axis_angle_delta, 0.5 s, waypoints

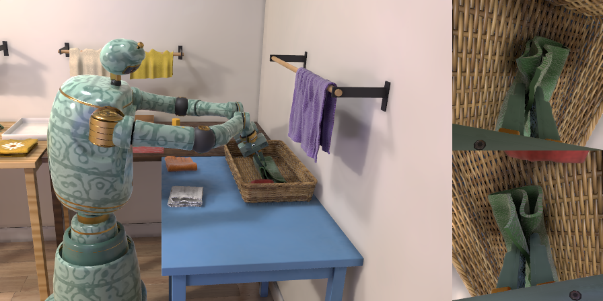R 686 6 84, 47 1 -88, -88 1 -47, 7. L 691 197 82, 48 0 -88, 88 0 48, 8. Base. Camera 267 -1610 715, 15 93 -33, 99 -15 4

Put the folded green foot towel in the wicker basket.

right position: -2.0 0.0 -2.7; rotation: -0.01 1.00 0.00 10.9; gripper: 0.6
left position: -2.0 0.0 -2.7; rotation: -0.03 1.00 0.00 11.1; gripper: 0.7
base: 0.0 0.0 0.0
